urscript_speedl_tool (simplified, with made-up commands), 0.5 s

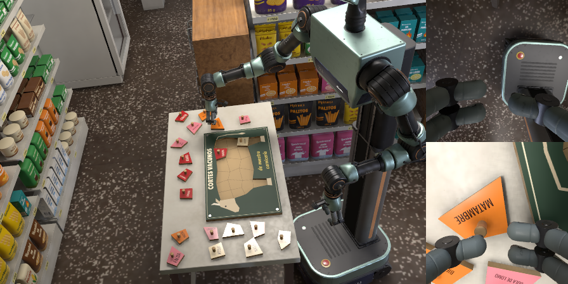R -178 1497 1659, -1 100 0, -23 0 -97, 17, tips 0 -18 129, 12 17 130, -12 17 131. L 276 1475 1016, 0 100 0, -34 0 94, 18, tips 0 18 129, 12 -17 131, -12 -17 131. Base. Camera 2375, -9 70 71, 99 12 0

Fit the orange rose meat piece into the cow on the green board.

right: speedl(in_tool([-0.012, -0.037, 0.015, 0.01, 0.00, -0.08]), a=5)
right: rq_move(221)
right: set_thumb([0.000, 0.000, 0.000])
right: set_index([0.000, 0.000, 0.000])
right: set_middle([0.000, 0.000, 0.000])
left: speedl(in_tool([0.000, 0.001, 0.000, 0.00, 0.00, 0.00]), a=5)
left: rq_move(218)
left: set_thumb([0.000, 0.000, 0.000])
left: set_index([0.000, 0.000, 0.000])
left: set_middle([0.000, 0.000, 0.000])
set_base([0.000, 0.000, 0.000])
